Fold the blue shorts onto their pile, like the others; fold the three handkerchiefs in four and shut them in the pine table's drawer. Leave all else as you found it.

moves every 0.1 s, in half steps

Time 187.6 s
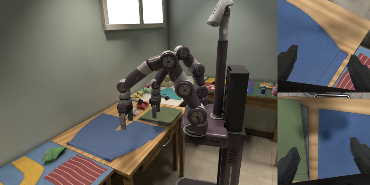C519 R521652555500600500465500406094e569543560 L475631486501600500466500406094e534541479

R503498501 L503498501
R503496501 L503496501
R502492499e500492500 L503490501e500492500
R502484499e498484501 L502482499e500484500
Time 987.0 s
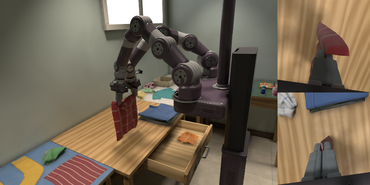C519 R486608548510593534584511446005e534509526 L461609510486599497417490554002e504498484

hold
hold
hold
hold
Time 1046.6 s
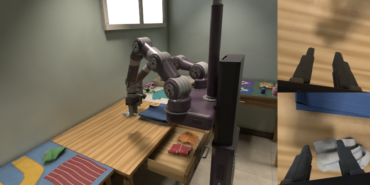C519 R492661628500600500472500404047e534564589 L481641538500600500445500417036e504524509

R489536505503506501500
R492532502503506501500
R497528499501506502500
R500520500501506502500
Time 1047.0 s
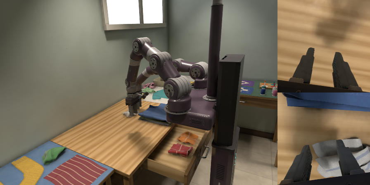C519 R490669629499600500467500405047e533573590 L481641538500600500445500417036e504524509

R500514500
R501506497
hold
hold
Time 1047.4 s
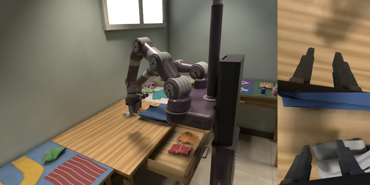C519 R490671630499600501466500406047e533575590 L481641538500600500445500417036e504524509

hold
R506498495 B502500500
R511498490 B506499500
R513498487 B509498500
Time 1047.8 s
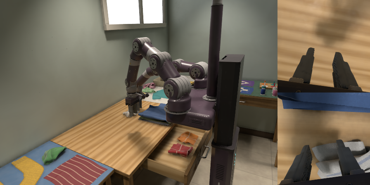C519 R490671629499600501466500406047e533574590 L480641538500600500445500417036e503524510

R516498483 B511498500
R519498484 B512498500
R519496484 B511498500
R515496486 B509499500
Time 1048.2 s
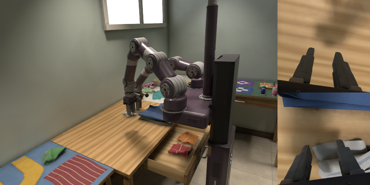C519 R490671630499600501466500406047e530568593 L476641542500600500445500417036e499524513

R510496488 B506499500
hold
hold
hold
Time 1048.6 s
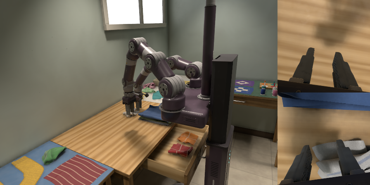C519 R490671630499600501466500406047e529566594 L475641543500600500445500417036e498524514

R500502500500496500500
R499508503498494501500
R499512503496490502500
R497514504495488503500
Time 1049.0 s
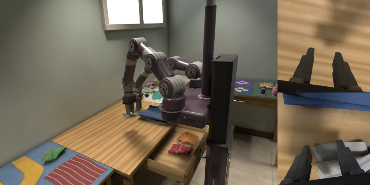C519 R489672630498600500469499405047e529569595 L475641543500600500445500417036e498524514

R496512504496490502500
R495510503498492501500
R492508502500496500500
R489506501
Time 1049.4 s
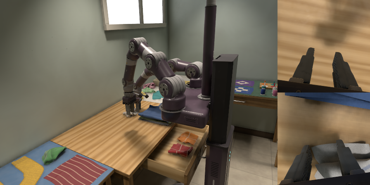C519 R488676631498600497476496403047e529575595 L475641543500600500445500417036e498524514

R493508499
R496508500
R499506498
R501504497
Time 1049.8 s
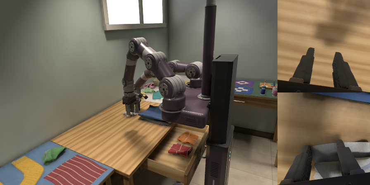C519 R487678632498600497476497403047e529579595 L475641543500600500445500417036e498524514

R501504497
R502502499
hold
hold
hold
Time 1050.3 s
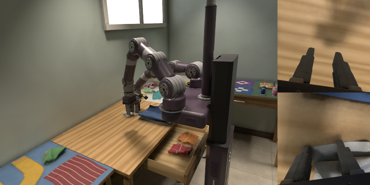C519 R487678632498600497476497403047e529580595 L475641543500600500445500417036e498524514

R500500496500500500493
R501500493500500500490
R501500493500500500495
R501500493500500500490
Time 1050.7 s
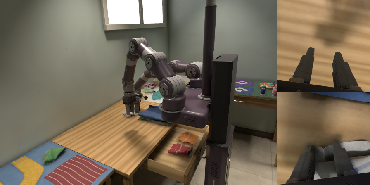C519 R486678632498600497476497403035e529579595 L475641543500600500445500417036e498524514

R500500491
R500500491498500501503
hold
R503500496
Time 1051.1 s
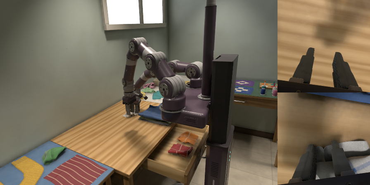C519 R486678630498600497476496403030e528579594 L475641543500600500445500417036e498524514

hold
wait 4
R504500494500500500492
R505500493500500500490
R504500491500500500494
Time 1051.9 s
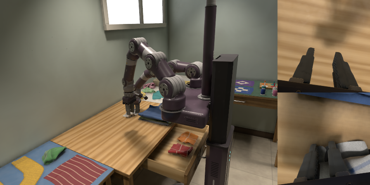C519 R486678630498600497476497403020e528578594 L475641543500600500445500417036e498524514

R503500492500500500490
R503500492
R503500492499500498495
R503500492499500498495
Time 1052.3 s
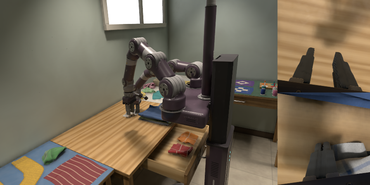C519 R486678629498600497476497403002e528577594 L475641543500600500445500417036e498524514

R503500492
hold
hold
hold
R501496497 L501494497
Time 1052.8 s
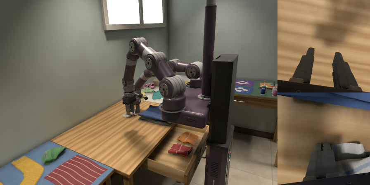C519 R486678628498600497476497403002e528577594 L475641543500600500445500417036e498524514

R501484497e500488500 L501482497e498484501
R502464499e500470500 L501466497e498468501
R502450499e502456499 L502452499e500458500
R503446496e500452500 L502448499e501456497
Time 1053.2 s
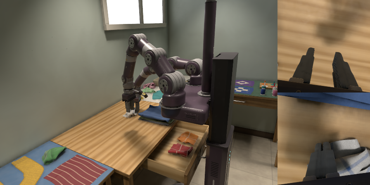C519 R486674628499600497476496403002e528570594 L475636543500600500445500417036e498517514

R503452496e500458500 L501452497e499458498
R501458497e500464500 L501458497e498462501
R502458499e500466500 L501460497e498464501
R501466497e502472499 L501468497e496468504
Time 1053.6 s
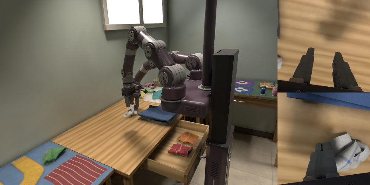C519 R486662628499600497476496403002e528560594 L475624543500600500445500417036e499508513

R501480497e502488499 L501482497e495482507
R501494497
hold
hold
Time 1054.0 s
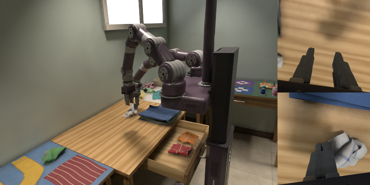C519 R486661628499600497476496403002e528559594 L475623543500600500445500417036e498505514

hold
R501486497501498502500 L499498494502504499500
R498474496503496501500 L496498491504510498500
R496460496503494501500 L494498487504514500500
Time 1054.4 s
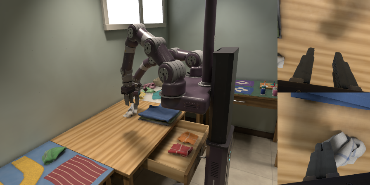C519 R486659628498600497477497403002e528556594 L475622543500600501443501418036e497505513

R493450495503492501500 L492500484506518499500
R492444493503492501500 L492500484505520497500
R493444490503492501500 L492500484505520497500
R493444490503490501500 L492500484506520499500
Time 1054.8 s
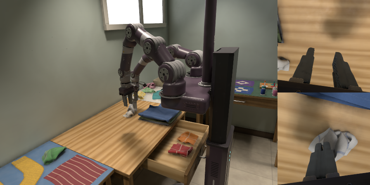C519 R484648627497600499482499402002e527545592 L473623540502600505432505427036e495505511

R492446488503490501500 L491500482506520499500
R491446487503492501500 L492500484505520497500
R491444487503492501500 L492500484505520497503
R491444487503490501500 L492500484506520499500
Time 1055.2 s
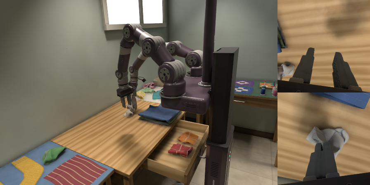C519 R482635625496600502490501401002e527534589 L471623536506599509421510440039e492505508

R492444484503490501500 L492500484508520498500
R494442483504486503500 L493500486508522498500
R493440481504482503500 L490500485511522499500
R489436479504482503500 L490500485511522499500
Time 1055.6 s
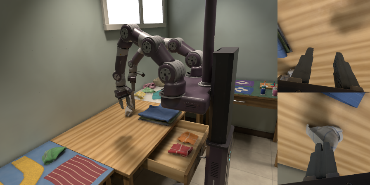C519 R480625622494600504499504400002e528524585 L469624534509599514413514452039e489505504

R488434477504482503500 L492502484511524499500
R489434474503482501500 L491502487511524499500
R490436471503480501500 L489500487513522498500
R489438470504480503500 L491500487513522498500
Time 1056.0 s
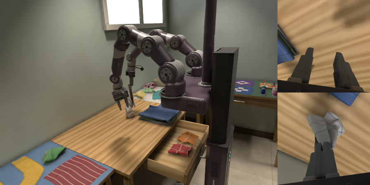C519 R477611617492599506513507401002e531513580 L467624531513597520407519470039e485507500

R489442470504482503500 L491502487512524501500
R488448468504482503500 L492502488511524499500
R490454467503480501500 L493500490511522499500
R491460464502480499500 L494502492513522500500
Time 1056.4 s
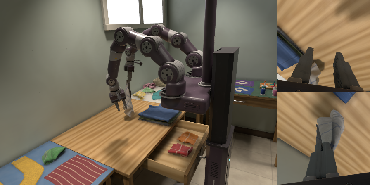C519 R474599611488599508527511404002e533506574 L464625529518595526403522489039e482509496

R493464463502480499500 L494502492514522502500
R494468456502478499500 L494502492514520502500
R497470450501478497500 L495502494514520502500
R499470445501480497500 L496502496514520502500
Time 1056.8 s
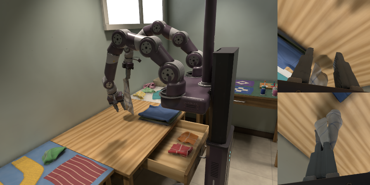C519 R472591602488599508542512410002e534501568 L463626527522592533403521507039e479511493

R503472443501480497500 L496502496514522502500
R506476441500478496500 L497502495516522501500
R510480444500478496500 L497500495516520501500
R514484448501478497500 L496500497514520502500
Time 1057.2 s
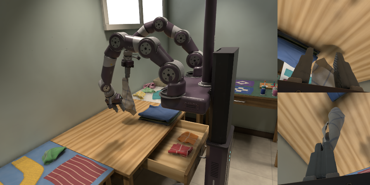C519 R472586589490599507557512418002e536496561 L461626526528588540405519525039e475515490

R517488453501480497500 L498502496514520502500
R520492459497480495500 L499502498514520502500
R522496464497482495500 L500502500514518502500
R526500467497482495500 L500502500515516504500
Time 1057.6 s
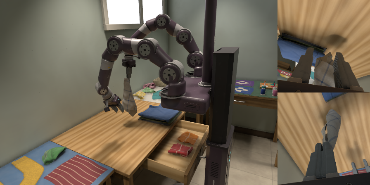C519 R476584578492599505570510429002e539492557 L461627526534583545411513543039e473519488

R529502468496482493500 L500500500515516504500
R530502467496484493500 L500500500515516504500
R531504469496484493500 L502500499517516503500
R531506473496486493500 L502500499514514502500
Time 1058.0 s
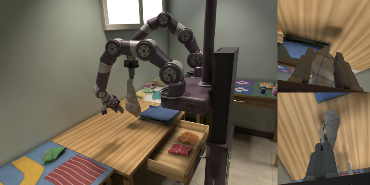C519 R481585572495600503578505437002e542490554 L460627526537578550416506553039e470522486

R528506479497488495500 L500500500512512501500
R524506486498490496500 L503500501510510502500
R518504491498492496500 L503500501505506502500
R511502495 L503498501503502501500
